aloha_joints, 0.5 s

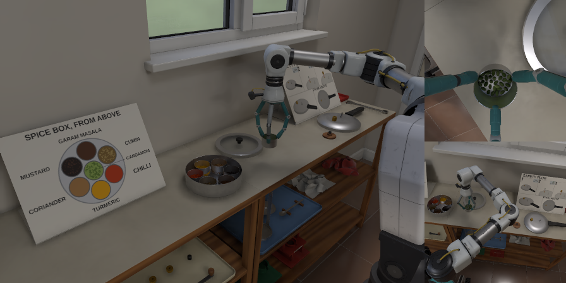R joints 97 45 -85 91 -90 96 -76, 566 -179 112, -1 -1 -100, 54 -84 0, 52, tips 0 -33 199, 28 16 199, -28 17 199. Torso joints 277. Base. Camera -109 709 656, 66 -59 -46, -66 -75 0
[1.684, 0.786, -1.485, 1.591, -1.563, 1.677, -1.331, 0.30, 0.000, -0.033, 0.199, 0.028, 0.016, 0.199, -0.028, 0.017, 0.199, 0.277, 0.000, 0.000, 0.000]

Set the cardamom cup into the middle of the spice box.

[1.703, 0.481, -1.501, 1.427, -1.557, 1.658, -1.449, 0.21, 0.000, -0.025, 0.197, 0.016, 0.009, 0.196, -0.016, 0.009, 0.196, 0.276, 0.000, 0.000, 0.000]
